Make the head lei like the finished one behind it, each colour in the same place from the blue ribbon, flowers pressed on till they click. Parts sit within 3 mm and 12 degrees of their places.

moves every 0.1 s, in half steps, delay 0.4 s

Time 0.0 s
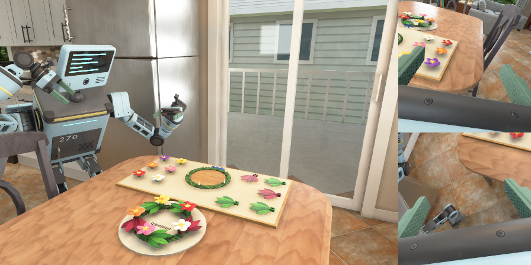C516 R363546548563573525518517403110e285561500 L452583611467507406406501533110e430638693

hold
B502502497
B506506490
B512512481
B518518472
B523524463
B528528456
B531530451
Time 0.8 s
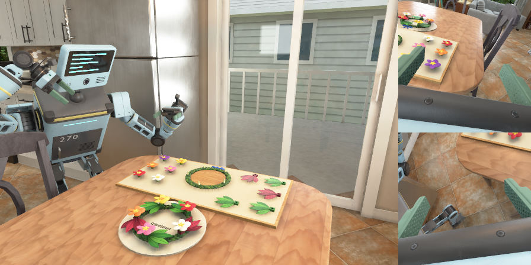C516 R363546547564573523516517403110e285561501 L453583608465507407406502535110e432638691

B533532448
B534533447
B534533446
B533532448
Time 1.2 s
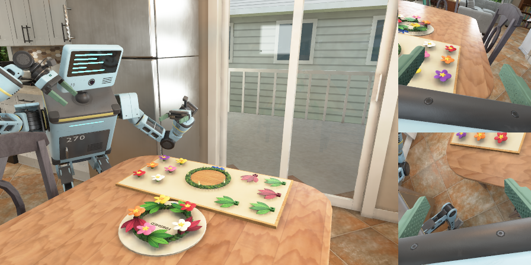C516 R367546540566573516505517402110e284561503 L464583590454507411411502546110e450638677

B530529453
B526525459
B521520466
B515516475
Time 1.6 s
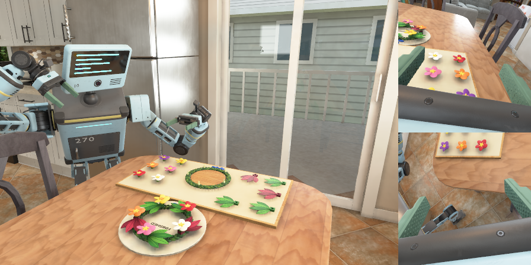C516 R370546530568573505488517402110e282561507 L474583563440507420420501560110e474638651

B510510484
B504504493
hold
hold
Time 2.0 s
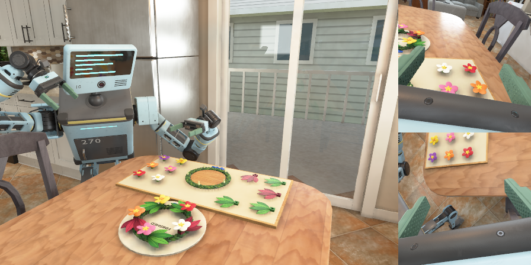C516 R371546521568573497477517404110e281561509 L478583542431507428427501569110e490638628

hold
hold
hold
hold
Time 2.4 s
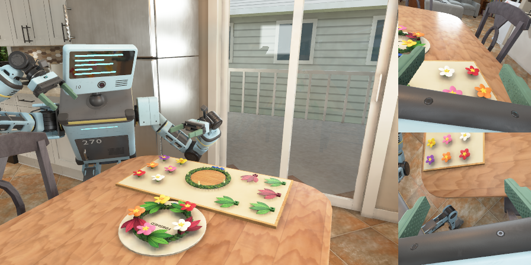C516 R371546520568573495475517405110e280561510 L478583539430507429429502570110e493638622

R500498500 L500498500
R500492500e503494500 L500492500e502488507
R500482503e504486501 L499482501e504474514
R499472504e502476504 L500472503e505464515
R499464501e502470507 L501466501e504456514
R500458500e502462507 L500458500e504450514
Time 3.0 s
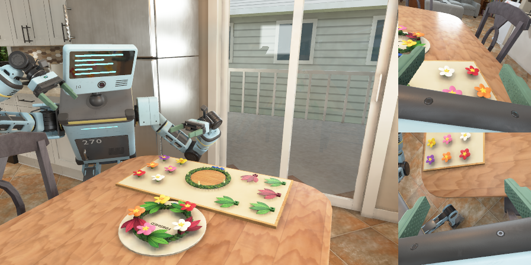C516 R371546520568573495475517405110e280561510 L478583539430507429429501570110e493638623

R500452500e505458507 L499452501499500499500e506446511
R500448500e507456507 L500448500e508446510
R500454500497500500500e502458507 L501454499e506448508
R500460500e499462507 L500460500e502454507
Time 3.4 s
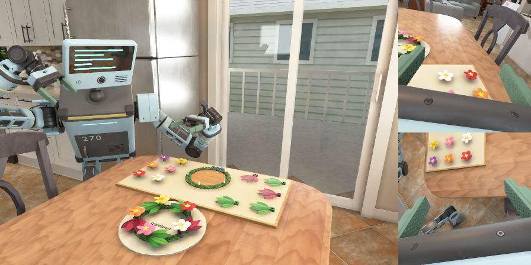C516 R371540521568573495475517405110e281556511 L478577539430507429429502570110e494630625

R500462500e499464507 L500462500e500458506
R500460500e500462506 L500458500e503456506
R500462500e500464506 L500460500e502456507
R500460500e500462506 L500460500e502456507
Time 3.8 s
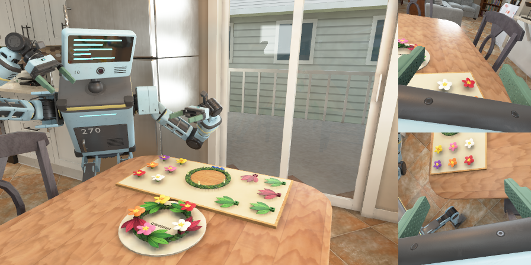C516 R371529521568573495475516404110e282547513 L478566539430507429429503570110e496618628

R500458500e500460506 L501460499e503456506
R500460500e500462506 L500460500e502458504
R500462500e500464506 L500462500e499460504
R500460500e500462506 L500460500e502456504
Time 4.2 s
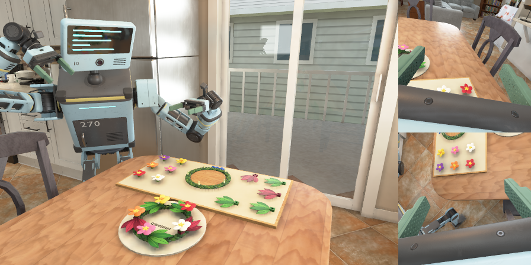C516 R371520521568573494475516404110e283538514 L478557540430507429429503570110e496609629

R501456499e500460506 L500456500e504454504
R501458499e500462506 L500458500e502456504
R500458500e500460506 L500458500e502456504
R499458501e500460506 L500458500e502456504
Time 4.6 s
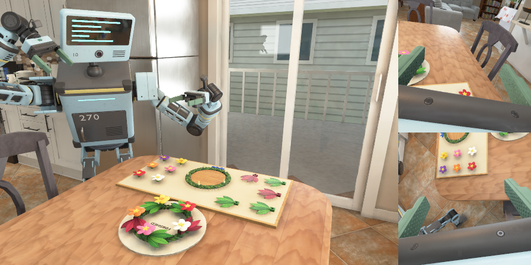C516 R371511521568573494475516404110e283530515 L478548540430507429429502570110e496599630

R500460500e500462506 L500460500e502456504
R500460500e497462506 L500460500e500458506
R500460500e499460507 L500458500e502456504
R500460500e496460507 L500460500e499456504
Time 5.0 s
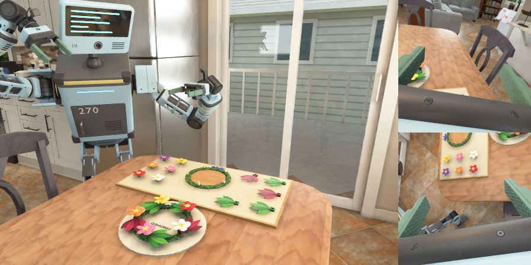C516 R371502521568573494475516404110e283521517 L478539540430507429429503570110e497589630

R500458500e498458509 L500460500e499454507
R500458500e498458509 L500458500e499452507
R500460500e498460509 L500462500e499452507
R500468497e493464510 L501468499e496456510
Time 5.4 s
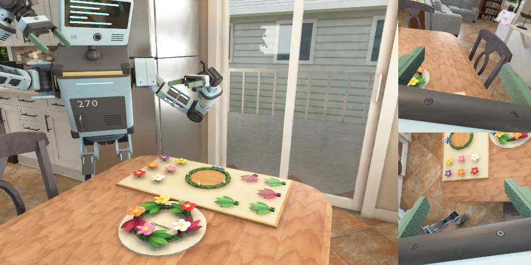C516 R371493521568573494475516404110e283512518 L478530540430507429429502570110e498579631

R500478497e492472509 L501478499e493462510
R500488497503500500500e496484507 L500488497501500501500e496474510
R501496496 Le500486508
L500502500
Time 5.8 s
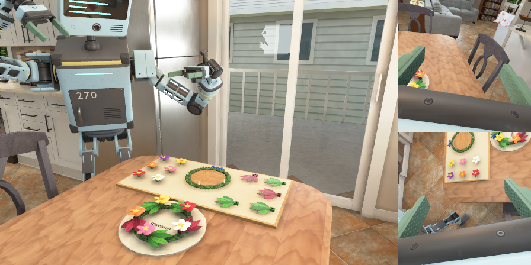C516 R371484521568573494475516404110e283503520 L478521540430507429429502570110e497569633

hold
R500496503
hold
hold
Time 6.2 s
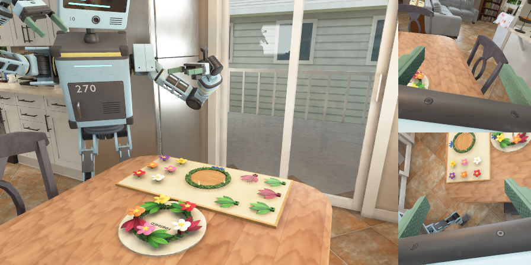C516 R371481520568573496475517405110e282499521 L478518539430507429429501570110e496563635

hold
B500502499
B499504498
B499507496
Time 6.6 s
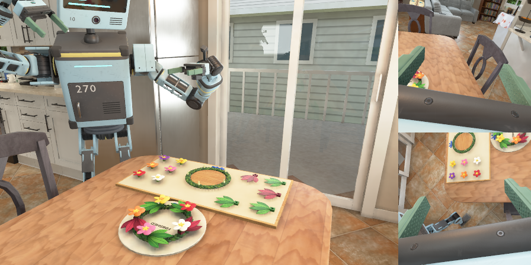C516 R371481520568573495475517405110e282499521 L478518539430507429429501570110e497563635

B499508495
B500510494
B500512494
B499514492
B498516491
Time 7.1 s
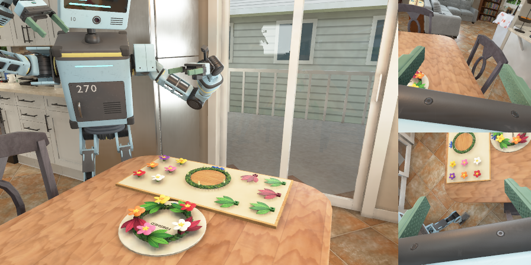C516 R372481521568573495475517405110e282499522 L479518539430507429429502571110e498563635

B499517490
B499519490
B499521489
L501500499 B498522487
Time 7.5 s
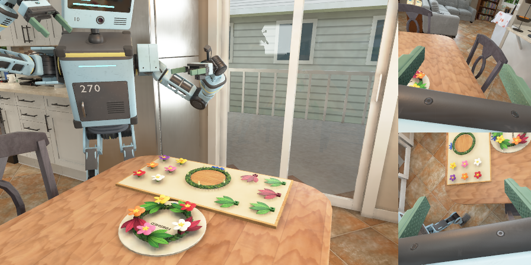C516 R374481522568573494473517405110e285499526 L482518538428507431431501572110e503563633

B498524486
B498525486
B498527485
B498529484
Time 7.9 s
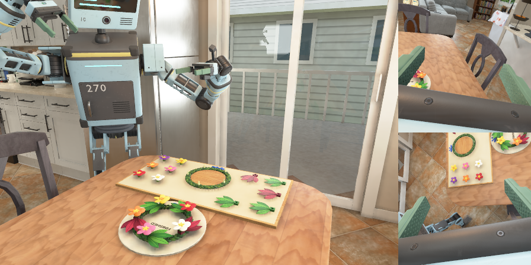C516 R379481525568573492470517406110e290499531 L487518537426507433433502574110e511563632

B499530483
B499531482
B498532482
B498533481
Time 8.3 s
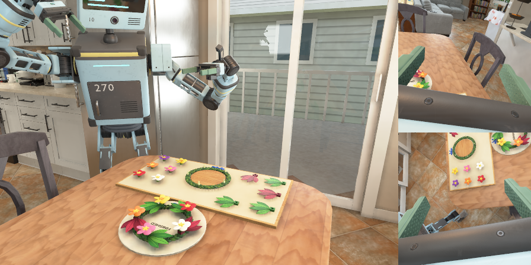C516 R384481528567573489466517408110e296499538 L493518536423507436436502577110e521563629

B498535480
B498536480
B497536480
B498537479
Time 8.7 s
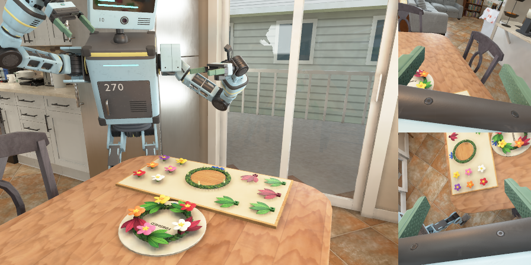C516 R392481531566573485461517410110e304499546 L501518533420507441441502580110e534563625

B498538479
B498538478
B498539478
B498539478
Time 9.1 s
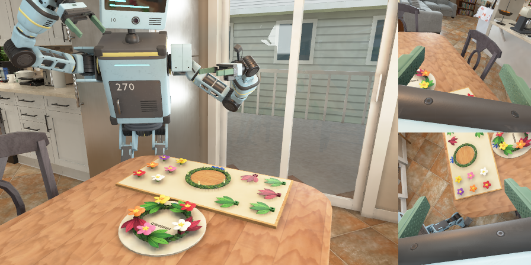C516 R401481535565573481455517412110e314499555 L510518530416507446446502584110e548563619

B497540478
B497540477
B498541477
B498541477
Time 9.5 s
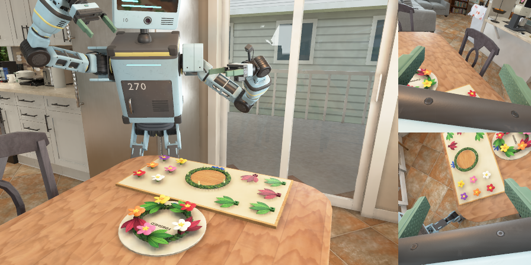C516 R411481538564573477449517415110e325499563 L519518525413507451451502587110e563563612

B498540477
B498540477
B497540478
B497540478
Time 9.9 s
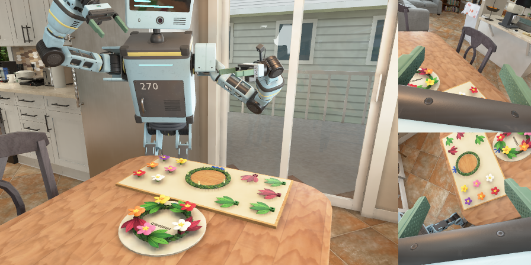C516 R421481540562573472444517419110e338499572 L528518521410507458458502591110e579563604

B498540478
B498540477
B498539478
B498538479
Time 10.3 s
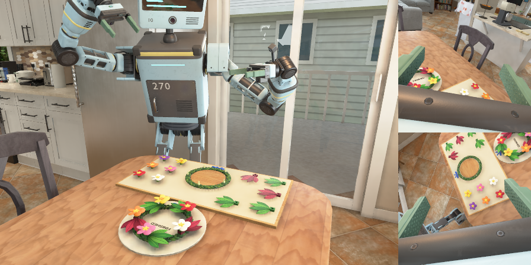C516 R432481542560573468438517423110e351499579 L537518515407507464464502593110e593563594

B498537479
B498536479
B498535480
B498535481
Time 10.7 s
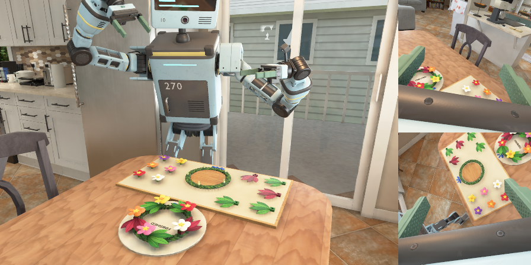C516 R442481543558573464433517428110e364499586 L546518508405507470470502596110e607563584

B498534481
B498532482
B498531482
B498530483
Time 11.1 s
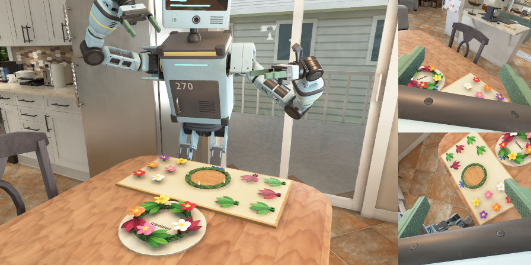C516 R452481543555573460429517432110e376499591 L553518502403507477477502597110e619563574

B498529484
B498527485
B498526485
B498525486
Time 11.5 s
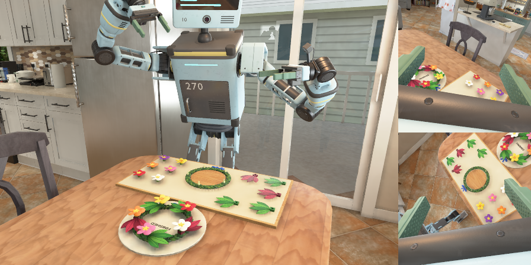C516 R461481543553573457425517436110e388499595 L559518496402507482482502598110e629563564

B499523487
B499521488
B499519489
B498518490
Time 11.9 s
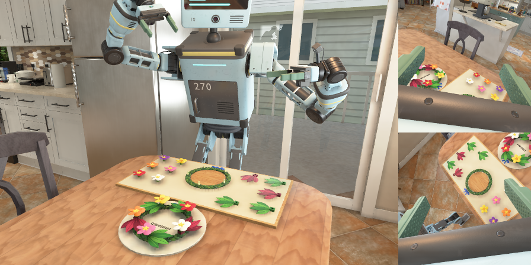C516 R468481542551573455422517440110e398499597 L564518491401507487487502599110e637563555

B499516491
B499514492
B499512493
B499510494
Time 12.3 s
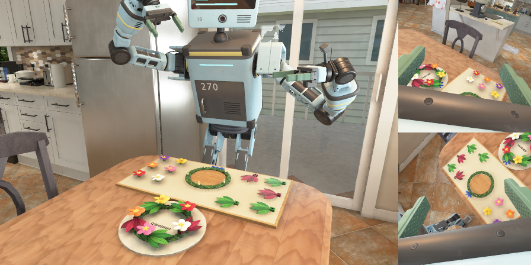C516 R474481541549573453420517443110e406499599 L568518487401507490491502600110e643563548

B499509495
B500507496
B500505498
B500503499
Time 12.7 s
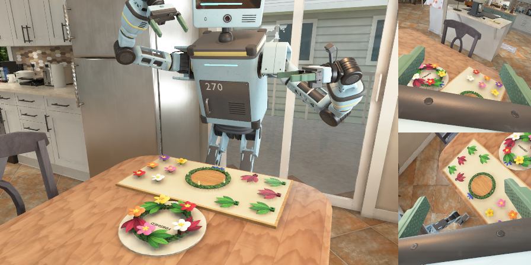C516 R477481541548573452418517445110e411499600 L570518484401507493493502600110e647563544

hold
hold
hold
hold
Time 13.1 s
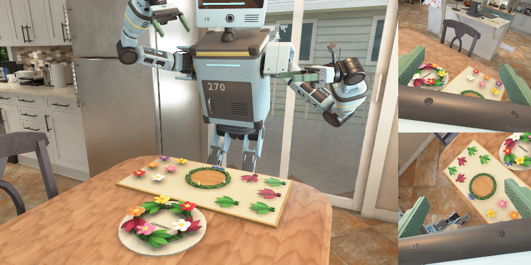C516 R480481540547573451418517446110e414499601 L572518482400507494494502600110e649563541

hold
hold
L494504500501500499500
L487510502503500494500
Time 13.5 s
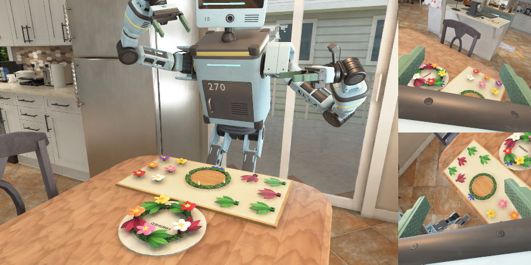C516 R479481540547573451418517446110e414499601 L572518482400507494494502600110e649563541

L479514503505502491500
L473520503507502490500e497494492
L466528505508500485500e494496489
L461534508509500481500e498492487
L458540511510500480500e499486486
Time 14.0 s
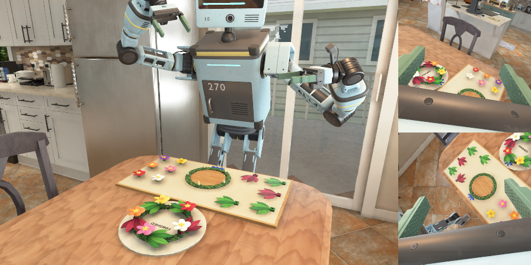C516 R479481540547573451418517446110e414499601 L570519483401510495495500600110e650562541

L455544514510500477500e499484486
L454550515510500474500e499482486
L456558516511498473500e501482484
L459564519510496471500e502480486
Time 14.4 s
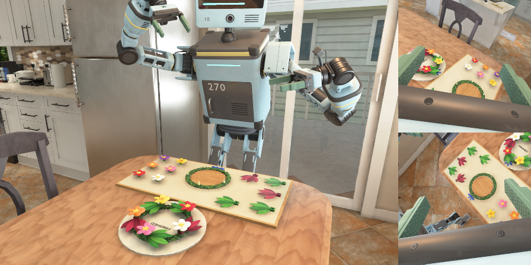C516 R479481540547573451418517446110e414499601 L562526484403522496495494600110e649561538

L463568520510494471500e502480486
L467568522508492470500e502476486
L473572524507492468500e502476486
L480572525506490470500e504476487
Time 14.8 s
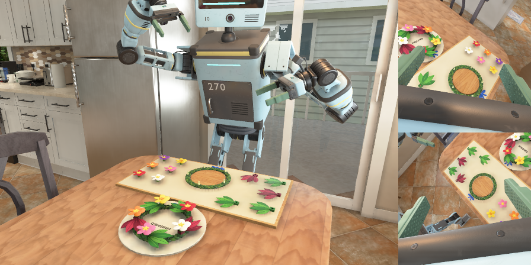C516 R479481540547573451418517446110e414499601 L552538487409541498492488599110e649557535

L487574526506490470500e508476488
L496572526503490473500e505474488
L501568525502488474500e505476491
L507568528500486476500e505478494
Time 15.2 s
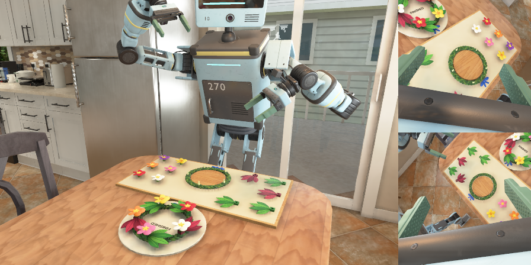C516 R480481540547573451418517446110e414499601 L545553492421561496483485597110e649552532

L513564528499486477500e508474494
L517560526499488480500e510472495
L520554526499488483500e508476497
L523550526499488483500e507482498
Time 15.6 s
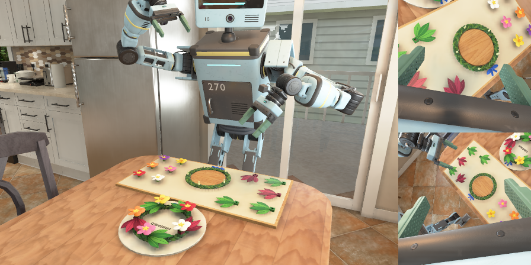C516 R480481540547573451418517446110e414499601 L545569498435576490471487595110e650547529

L525548526499488486500e508482500
L527542524498488487500e510480501
L525538526498490490500e509482502
L524530524498490493500e510484504
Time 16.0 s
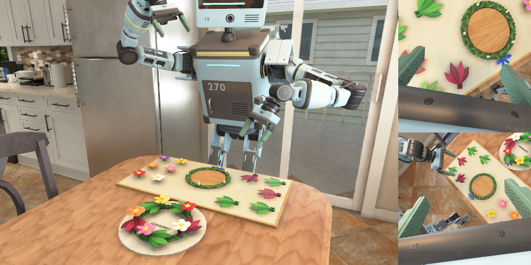C516 R480481540547573451418517446110e414499601 L548582504448584484460493592110e652541528

L522528523500492494500e509486502
L521524519500492494500e509488502
L519518517500492497500e506490505
L516514515500494497500e507490504
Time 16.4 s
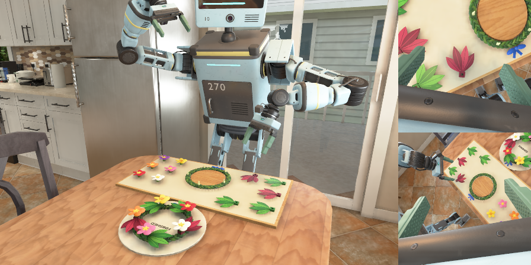C516 R480481540547573451418517446110e414499601 L554591509457588479452498588110e654537529

L512512514500496497500e504492501
L509510511501496499500
L507506507
L504504504
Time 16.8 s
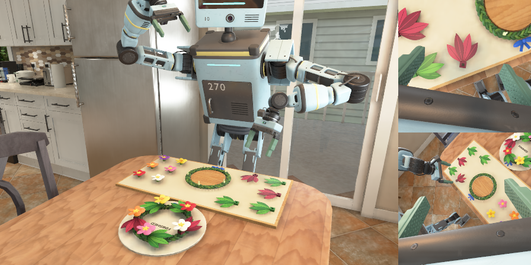C516 R480481540547573451418517446110e414499601 L558596513461589476447500585110e656535530

hold
hold
R494522500501502501460 L500504500500500500460
R487548499503504503460 L500510500500500500460
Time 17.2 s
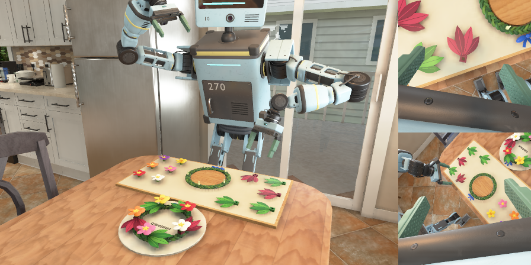C516 R479481540547573451418517446110e414499601 L560597515462589475445500583110e657534530

R474582498503506506460 L499518501499500499460
R466608499503508506473 L499524501499500499460
R460630499505510507500 L500532500500500500460
R457636499505512510500 L500538500499500501468
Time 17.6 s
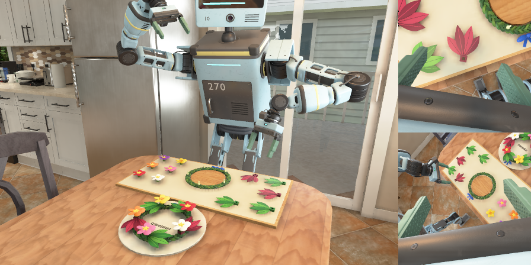C516 R479484540546574451417517447100e413500601 L561598515462589475445500583096e657534530

R457642499505512510500 L500540500
R457640499505512507500 L500534500
R456642501506512508500 L500520500
R456642501506512508500 L500506500
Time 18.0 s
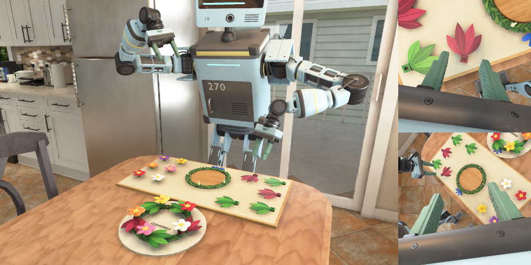C516 R471509540539577450413514453066e408513609 L560604515462589475445500583038e656536530

R456640501505512510500
R456642501505512510500e498538550
R456640501505512510500
R456640501505512507500
